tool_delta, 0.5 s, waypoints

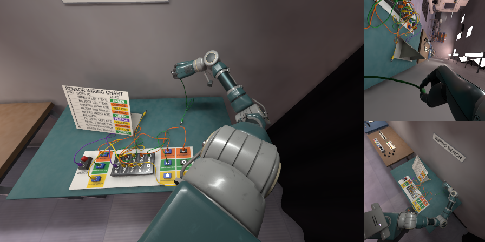R -34 428 622, -50 56 66, -81 -4 -58, 1, tips 10 35 124, 20 57 127, 7 45 63, -10 43 56, -22 41 51. Base. Head -53 55. Camera 750, 0 82 57, 100 0 0

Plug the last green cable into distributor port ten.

R400544474512492506499t508512496i498487495m500500500r500499501l501500501 B500500500 E500499
